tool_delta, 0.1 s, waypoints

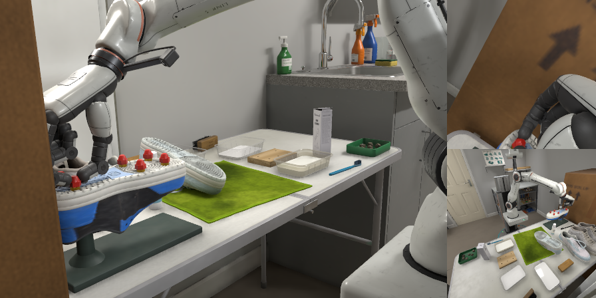R -243 216 650, -6 99 -9, -65 -11 -75, 2, tips 24 49 154, 26 81 157, 9 63 93, -14 59 83, -30 58 75. Base. Camera 1072, -1 24 97, 100 3 0

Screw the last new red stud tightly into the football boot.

R501497500499491559498t501508497i501492496m500501498r500502498l500501498 B500500500
